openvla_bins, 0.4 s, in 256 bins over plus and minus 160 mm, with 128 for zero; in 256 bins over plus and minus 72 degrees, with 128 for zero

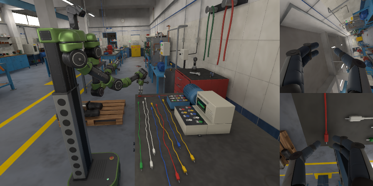R 0 -8 1561, -9 95 31, 11 32 -94, 30, tips 0 -23 145, 12 24 146, -12 24 146. L -270 -396 1846, 41 -67 62, -29 55 79, 40, tips 0 29 146, 12 -28 146, -12 -28 146. Base. Camera 1531, -3 -94 -35

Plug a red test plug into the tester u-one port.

129 135 131 128 128 128 35 128 131 127 128 125 128 128 125 128 128 128 128 128 128 128 81 128 128 128 128 128 128 128 128 128 128 128 128
